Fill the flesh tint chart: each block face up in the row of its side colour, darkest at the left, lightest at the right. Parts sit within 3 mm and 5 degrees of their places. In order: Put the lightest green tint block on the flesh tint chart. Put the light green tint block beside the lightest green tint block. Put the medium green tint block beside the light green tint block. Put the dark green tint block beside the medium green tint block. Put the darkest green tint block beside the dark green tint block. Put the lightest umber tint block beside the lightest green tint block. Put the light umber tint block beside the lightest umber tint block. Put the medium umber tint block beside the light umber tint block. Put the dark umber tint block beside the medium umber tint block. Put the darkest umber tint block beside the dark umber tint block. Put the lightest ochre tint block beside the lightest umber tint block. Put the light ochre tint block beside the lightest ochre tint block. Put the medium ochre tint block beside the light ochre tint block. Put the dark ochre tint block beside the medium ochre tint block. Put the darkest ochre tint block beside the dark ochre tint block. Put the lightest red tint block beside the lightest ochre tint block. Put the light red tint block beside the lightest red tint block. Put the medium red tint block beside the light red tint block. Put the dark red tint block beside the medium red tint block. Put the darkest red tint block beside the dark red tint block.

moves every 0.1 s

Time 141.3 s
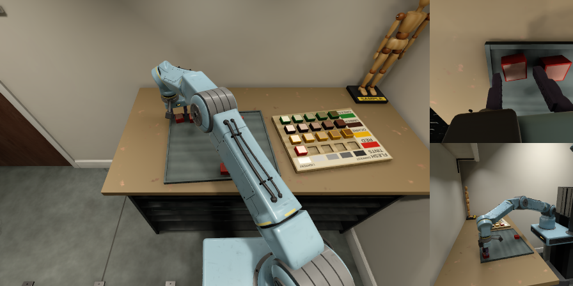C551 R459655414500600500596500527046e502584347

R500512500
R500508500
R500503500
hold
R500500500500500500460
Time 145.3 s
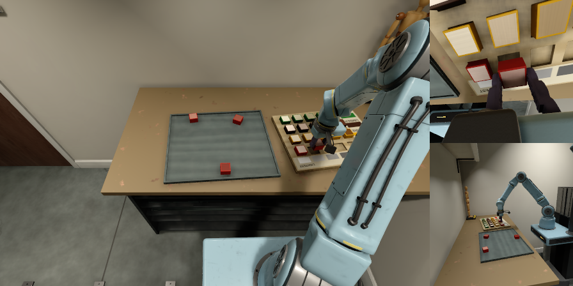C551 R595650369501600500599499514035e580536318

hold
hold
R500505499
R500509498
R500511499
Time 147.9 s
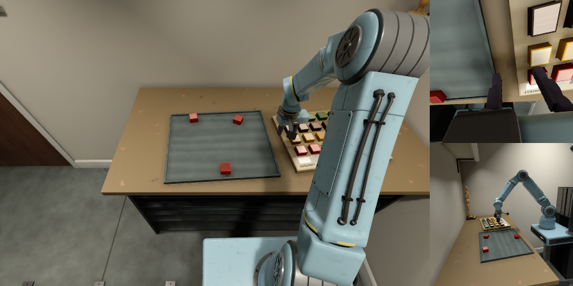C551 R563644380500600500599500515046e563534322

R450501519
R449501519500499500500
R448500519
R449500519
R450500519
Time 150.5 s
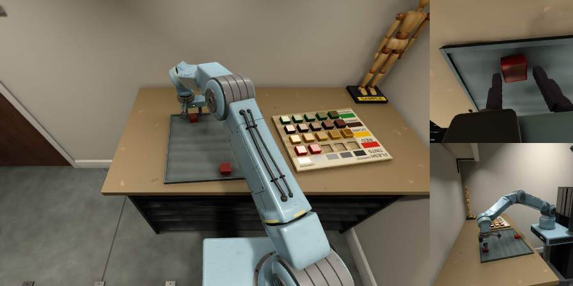C551 R475655414500600500598500520046e511575347

R500507500
hold
hold
R500500500500500500460
R500500500500500500460
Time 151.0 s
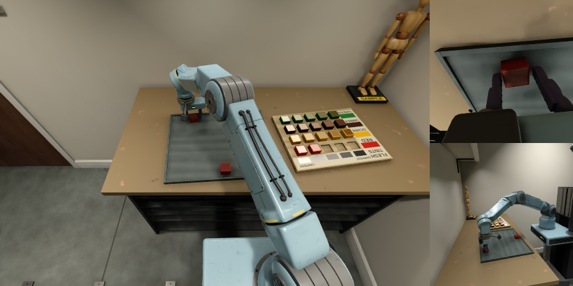C551 R475658414500600500598500520043e511576348

R500500500500500500460
R500500500500500500464
hold
hold
R500488500
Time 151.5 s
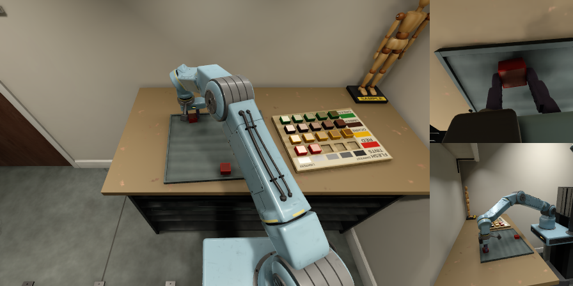C551 R475657414500600500598500520035e511576348

R502477499
R515472495
R530476491
R543483487499501500500
R549491484
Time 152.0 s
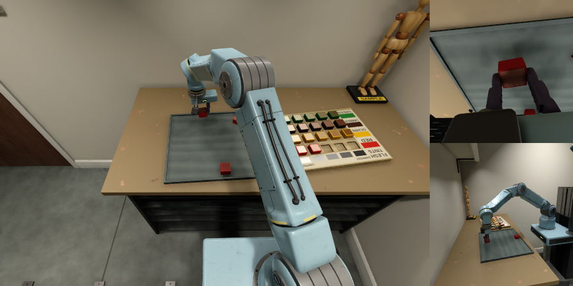C551 R489646410500600500598500519035e519562343

R552496484
R553497483500501500500
R553499483
R552499483
R553499484
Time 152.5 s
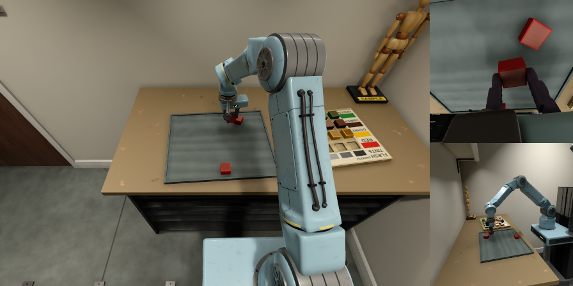C551 R518645400500600500598500518035e536547337

R552499484
R552499484500501500500
R553499484
R553499483e531490488
R552499483499501499500e530491488
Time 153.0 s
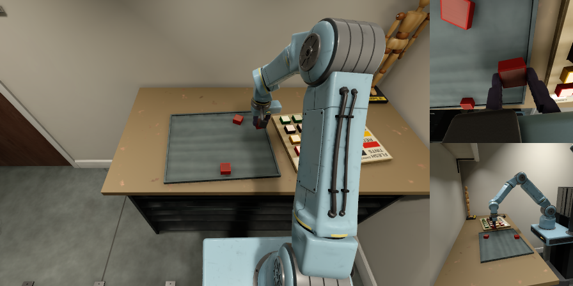C551 R547644391500600500599500517035e553540330

R552499484
R553499484500501500500
R553499483500501500500
R553499484
R552500484
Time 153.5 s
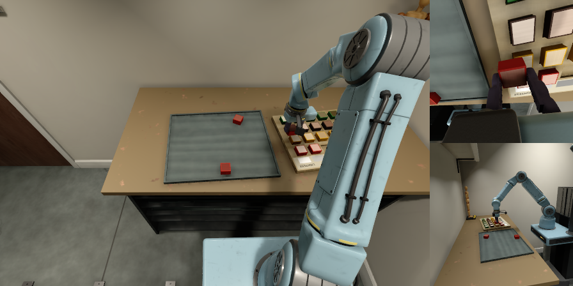C551 R573644383500600500599500516035e568536324

R553499484500501500500
R553500483
R552502484
R547506485500501499500
R540509487
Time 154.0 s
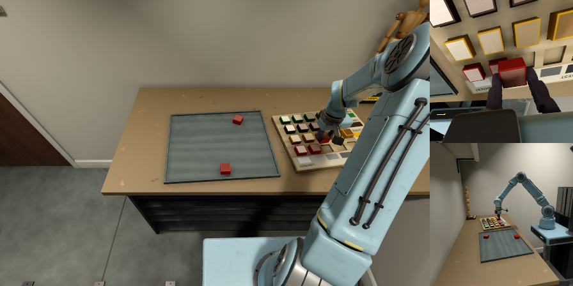C551 R601645374500600500599500514035e582537318

R528512492
R517513495
R507508498
hold
hold
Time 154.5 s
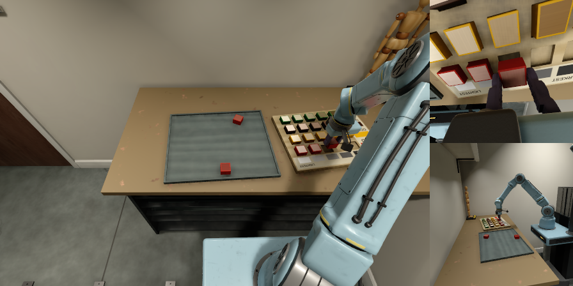C551 R609649371501600500599499514035e587540318

R500500500
R500501500
R500505499
R500509498
R500510499
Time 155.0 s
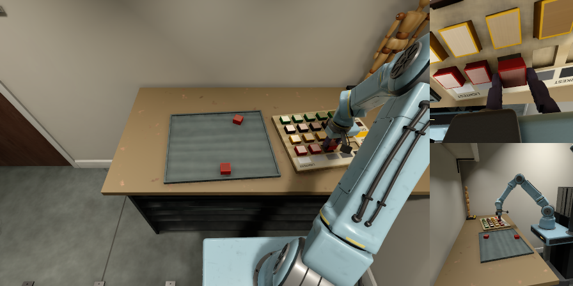C551 R609652371501600500599499514035e587541319

R499509500
R499509500
R500508500
R500506500
R500505500500500501511
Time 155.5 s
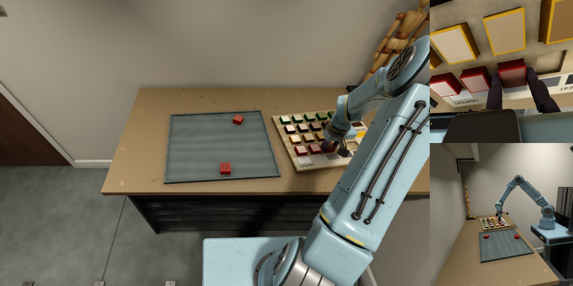C551 R609656371501600500599499514035e589543321

hold
hold
hold
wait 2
R499496500
R498491500
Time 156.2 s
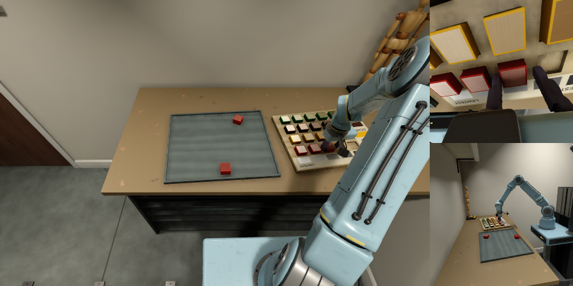C551 R609655371500600500599500514046e589543321

R498483499
R496477501
R483478508500502500500
R468483517500505500500
R457489523500507500500
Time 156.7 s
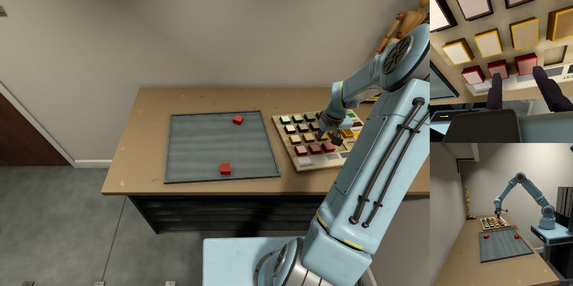C551 R601646374500600500599500511046e582538319

R453494525500509500500
R451498525500510500500
R450500525500510500500
R452501525500510500500
R452501525500510500500
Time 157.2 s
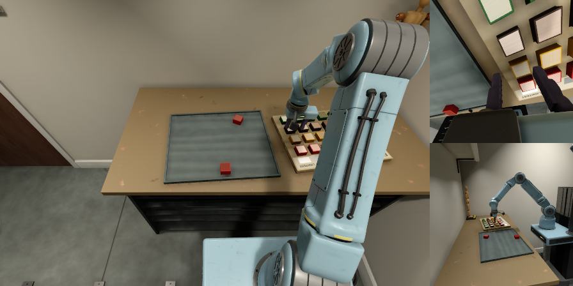C551 R575644388500600500600500492046e566539327

R451501525500510500500
R451500525500510501500
R452501525500510501500
R452501525500509500500
R451501525500509500500
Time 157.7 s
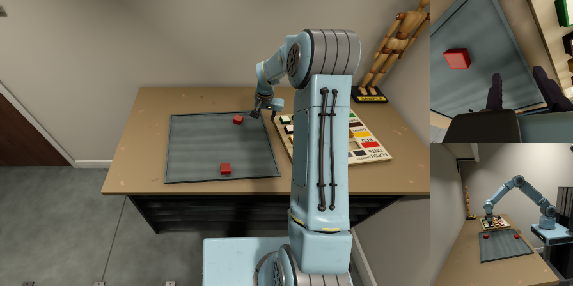C551 R548645402500600500596500474046e550545336

R452502525501510500500
R457504522501510500500
R462506519500509500500
R472508515500507500500
R482508510500505500500
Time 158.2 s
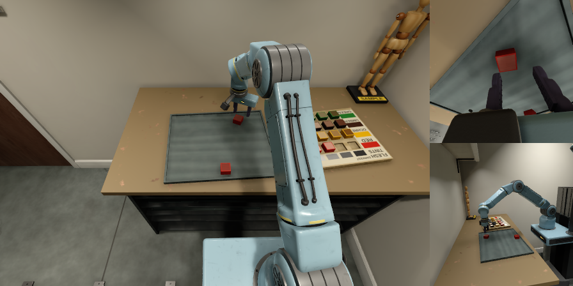C551 R526648414501600500590499457046e536555343

R492505504
R498502501
hold
hold
R500508500
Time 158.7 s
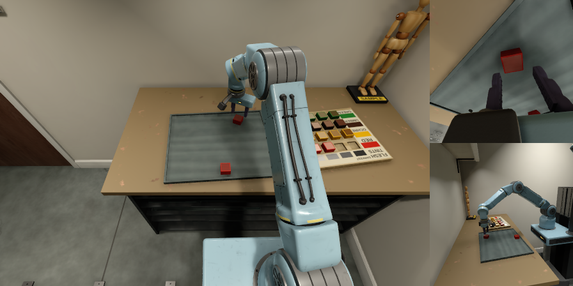C551 R525649415500600500590500456046e534557344

R500517500
R500520500
R500517500
R500511500
R500507500
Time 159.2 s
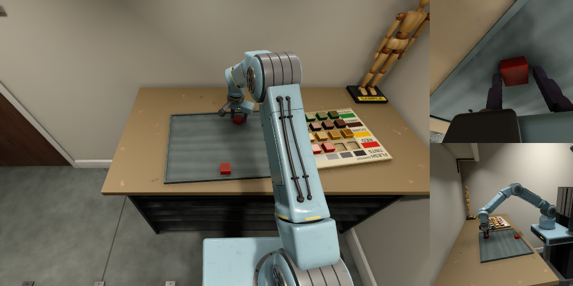C551 R525657415500600500590500456046e534561347

R500503500
R500501500
R500500500500500500460
R500500500500500500460
R500500500500500500460
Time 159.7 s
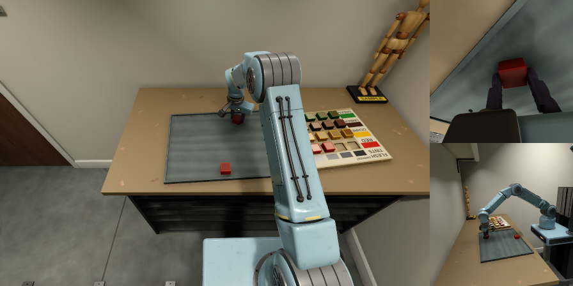C551 R524658415500600500590500456035e534562347

R500500500500500500490
R500500500500500500490
R500500500500500500490
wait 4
R500488500
R503477499
R515473493500498500500e515480489
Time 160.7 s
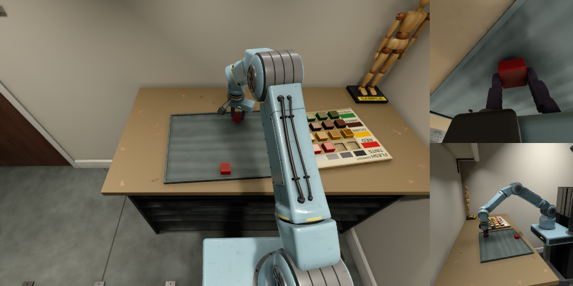C551 R525653414500600500590500456035e534559345

R530476488500496500500e524476486
R544482483500494501500e528476484
R549490479500492500500e530479485
R551496479500491500500e531483486
R551497479500491500500e531486487
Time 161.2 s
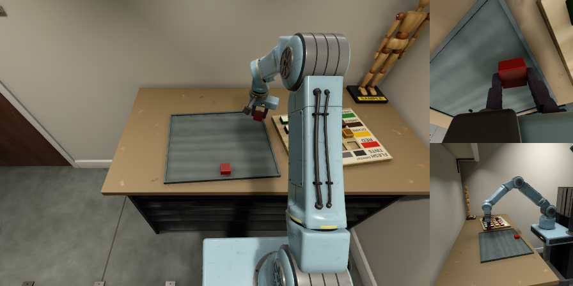C551 R547645405500600500594500467035e549547338

R553499478499491500500
R552499478499491500500
R551499480500491499500
R552498479500492499500
R552498479500492500500
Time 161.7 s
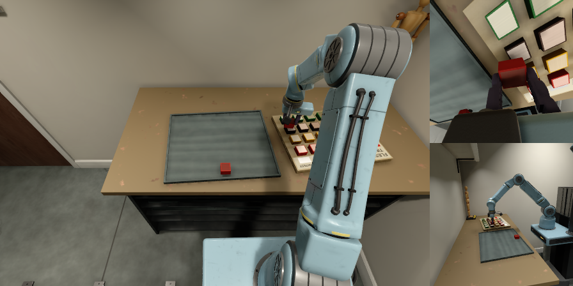C551 R576644393500600500599500483035e566542330

R551499479500491500500
R552499478500491500500
R553499478500491499500
R553500479500491499500
R550502480500492500500
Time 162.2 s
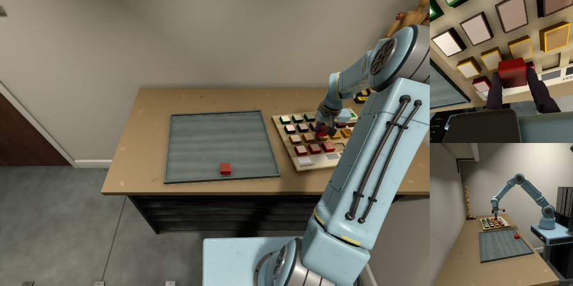C551 R601643382500600500600500499035e582540322

R546505481500492500500
R540509483500492500500
R528512489500494500500
R516512494500496500500
R506508497
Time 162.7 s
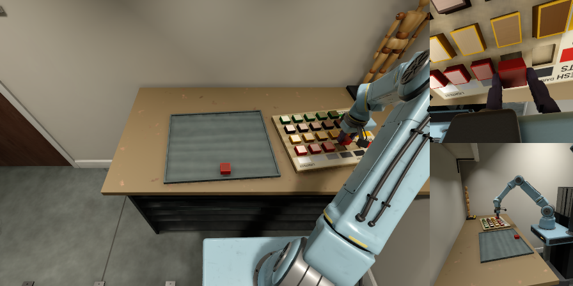C551 R622648373500600500599500513035e594544318

hold
hold
hold
hold
R500505500499500500500
R501510499
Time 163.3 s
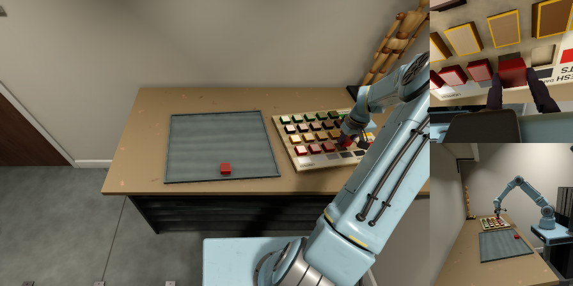C551 R623650373500600499599500513035e594545319

R501512500
R500510499
R499509500
R500507500
R500506500
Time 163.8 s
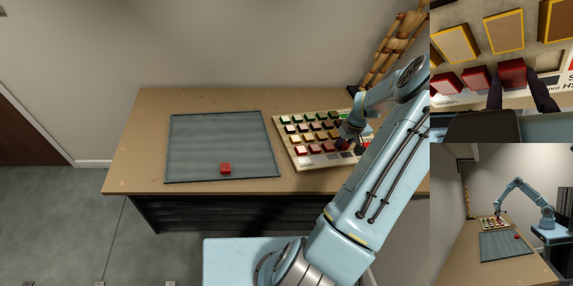C551 R623655373500600499599500513035e596547321

R500507500499500500511
hold
hold
hold
hold
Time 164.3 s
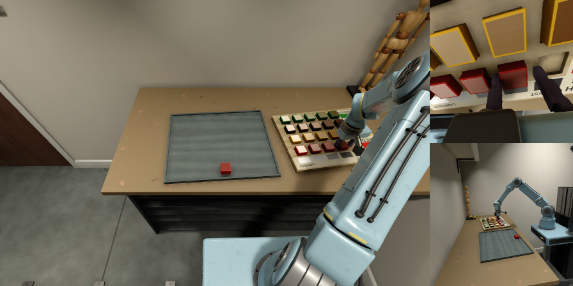C551 R623656373500600498599500513046e596548322

hold
R499496500
R498491500
R498483499
R497478499
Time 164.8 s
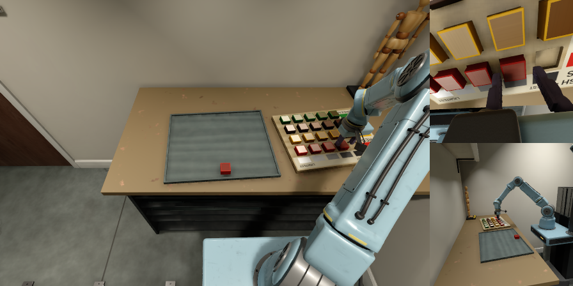C551 R622651373500600499599500513046e594546320

R483478496
R465482493
R453488491501501500500
R449494489
R448498489500502500500
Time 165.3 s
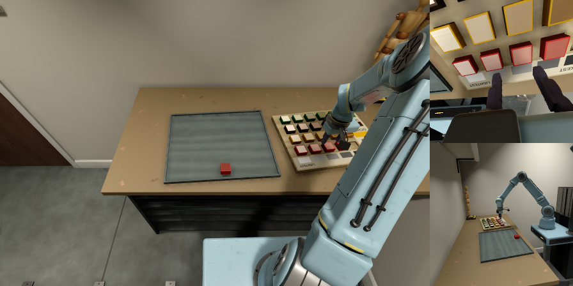C551 R601644368500600500599500512046e583535315

R446500489
R446500489500502501500
R448500488
R447500488500501500500
R447501489500501500500
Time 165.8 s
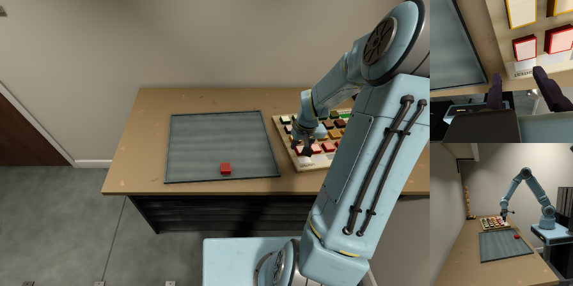C551 R574644363500600500600500509046e567529313

R447501489500502500500
R448500489
R446500488500501501500
R446500489500501501500
R448500489500502500500
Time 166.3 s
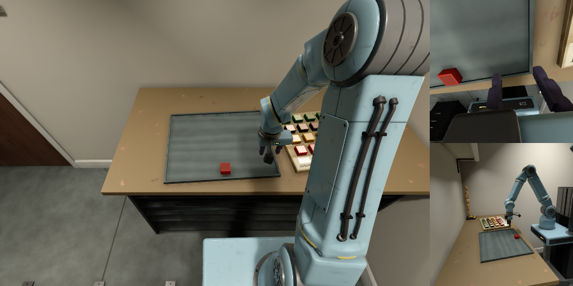C551 R545644357500600500600500506046e551526311

R447501488
R447501489500501500500
R449502489500501501500e476501500
R452504490500502501500e478503501
R460505491
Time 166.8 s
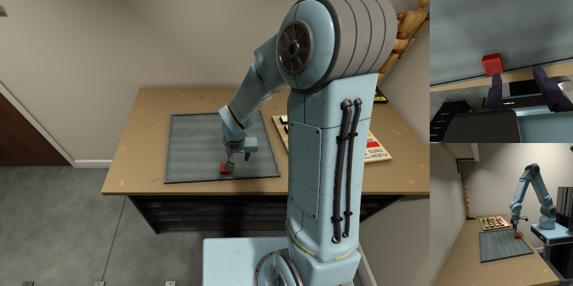C551 R515646351500600500600500503046e536526310

R469507493500501500500
R481507496
R491505499
hold
hold
hold
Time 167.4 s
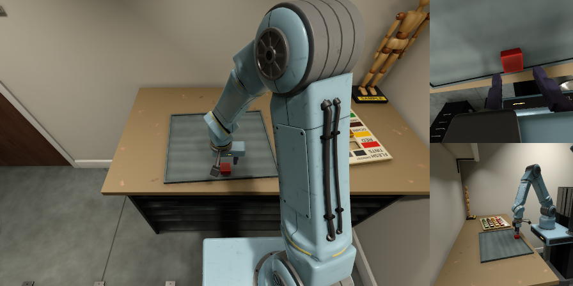C551 R508648349500600500600500502046e530528311

R500509500
R500518500500501500500
R500520500
R500516500
R501511500
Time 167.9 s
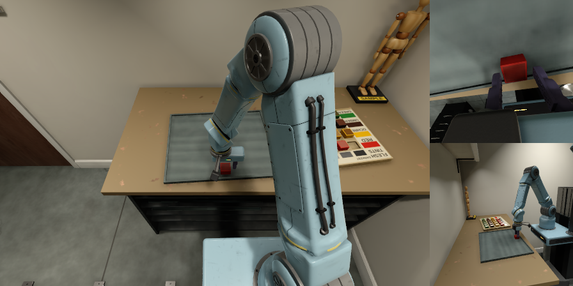C551 R508656349500600500600500501046e527532317

R500507500
R500503500
hold
hold
R500500500500500500460
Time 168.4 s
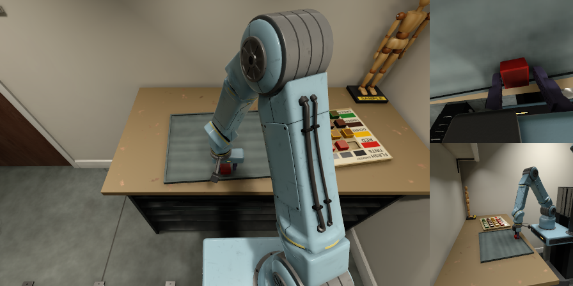C551 R508658349500600500600500501046e526533318

R500500500500500500460
R500500500500500500460
R500500500500500500461
hold
hold
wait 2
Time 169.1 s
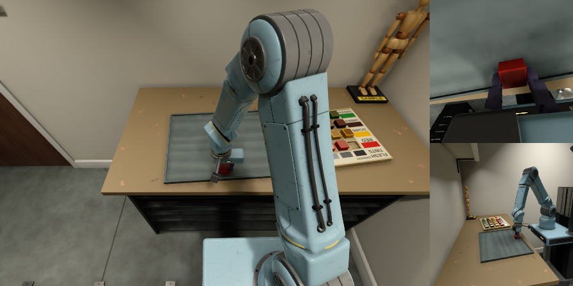C551 R508658349500600500600500501035e526533318

R500488500
R503477500
R517472503500499500500
R532476507
R545483509499499500500
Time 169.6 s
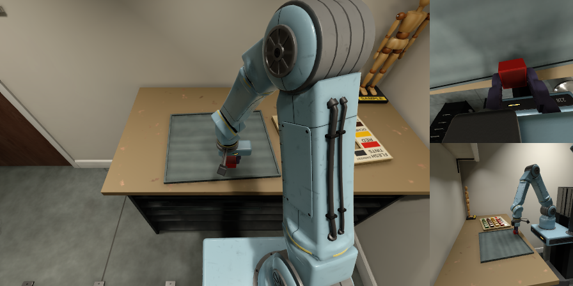C551 R515647351500600500600500502035e534527311

R552491510
R556496512500499500500
R556498512500498500500
R555499512
R554500512500499499500
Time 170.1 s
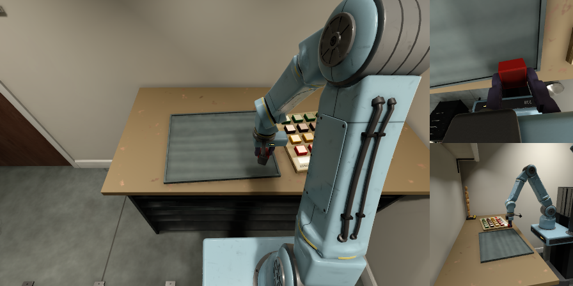C551 R544644356499600500600501505035e551526311

R556499512500499499500
R555499511500498500500
R555499511
R555499512
R555499512500499499500
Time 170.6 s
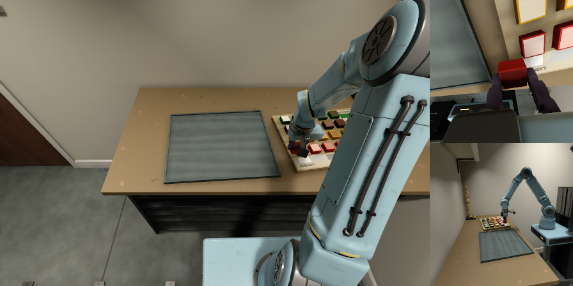C551 R574644362499600499600501507035e567529313

R555499512500498499500
R555499511
R554499511501499500500
R556499512501498500500
R556500512500498500500
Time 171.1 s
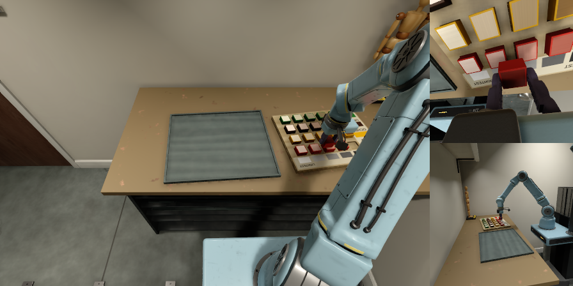C551 R605643369500600500599500511035e583535314

R555500511
R554501511500499499500
R549505510e530522505
R542510509500498500500e527522505
R531512506e520519506
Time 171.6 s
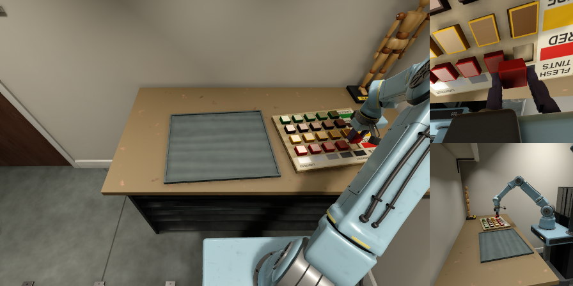C551 R632646374500600499599500513035e599546318

R517512504
R507508502
R502503501
hold
hold
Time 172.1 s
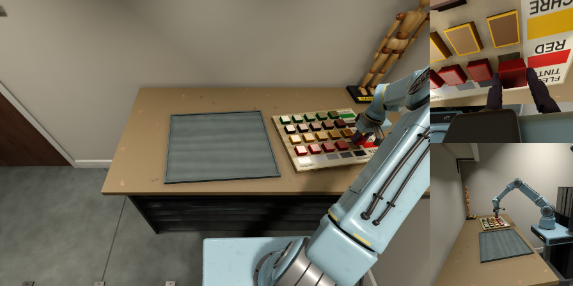C551 R637649375500600500599500514035e602550319

R499506500499500500500
R499511499
R500511500499500501500
R501509500
R500508500
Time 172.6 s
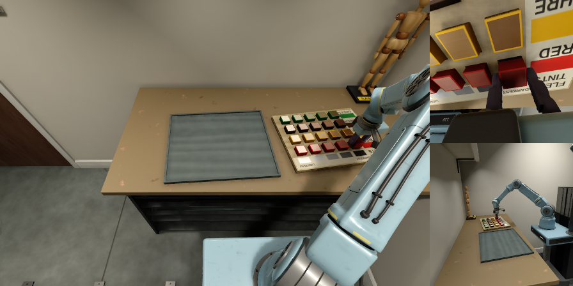C551 R637653375499600498599501514035e603553321

R500508500
R500506500
R500506500500500500511
hold
hold
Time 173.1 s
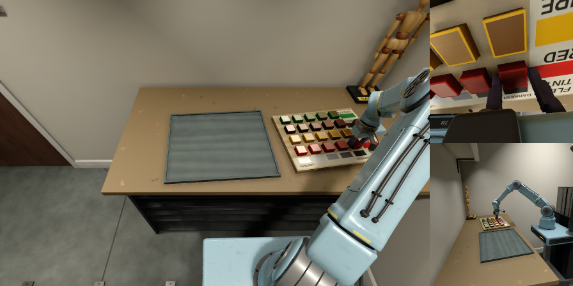C551 R637657375499600498599501514044e604554322

hold
hold
hold
R499496500
R498491500
R498484500
